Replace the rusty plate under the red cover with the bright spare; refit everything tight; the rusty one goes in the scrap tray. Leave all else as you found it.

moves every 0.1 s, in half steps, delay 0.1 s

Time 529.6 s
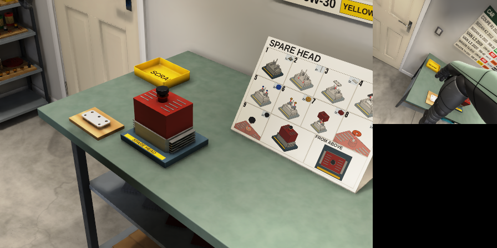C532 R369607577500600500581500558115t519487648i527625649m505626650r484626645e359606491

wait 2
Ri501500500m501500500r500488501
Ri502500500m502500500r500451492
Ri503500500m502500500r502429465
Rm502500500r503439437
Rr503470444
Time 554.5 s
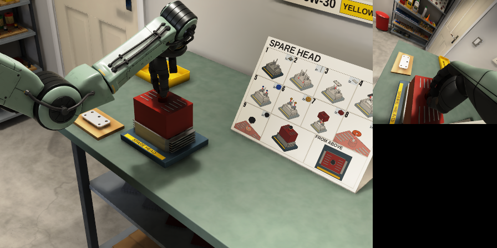C532 R484652537500600499461501592026t521534648i531578650m508580649r486551568e435614458

R503498503502468501500t500502500i500499500m500499500r500501500
R503498503501500502500t499500500i500501500m500501500r500499500
R502498501498536501500t499500500r500499500
R501500502500560500500t499500500i500501500m500501500
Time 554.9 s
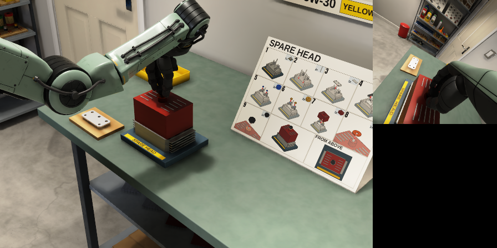C532 R484652537500600500460500592030t521531649i531580650m508581650r486550568e436613459

R498502501500572500500t499500500m500501500
R498500501500576500500t501497499i500504500m500504500
R498500501500578500500t500495499i499506500m500505500r500499505
R498500501500578500500t500495499r500499506
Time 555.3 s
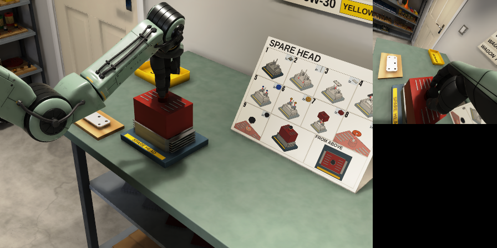C532 R484652538499600500516500599036t521528648i531583650m508584650r486550569e424625453

R500502500499576498500t499498500i500503500r500500508
R500502500499572498500r500499507
R499500502500572500500
R499500502498572501500r500499503
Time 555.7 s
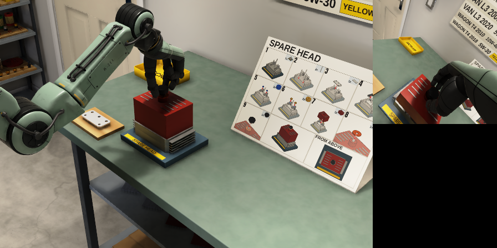C532 R484652538499600501567500574041t520526648i531586650m508586650r486549578e415630453

R499500502498572499500
R501500502498574499500r500500501
R501500502498576499500i500499500
R501500502498576499500t500503500i500496500m500496500
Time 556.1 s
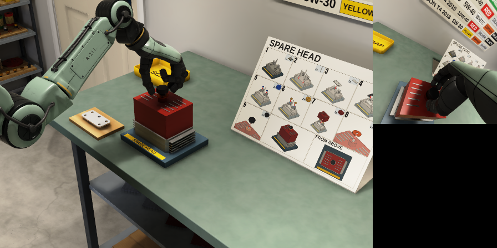C532 R484652538500600501596500527041t520526648i531586650m508586650r486548579e411628460

R498502501498578501500t500507500i500495500m500495500
R498500501498580501500t500509500i500495500
R501500502498580499500t500503500i500495500m500495500
R501498502498562499500t500498500i500495500m500499500
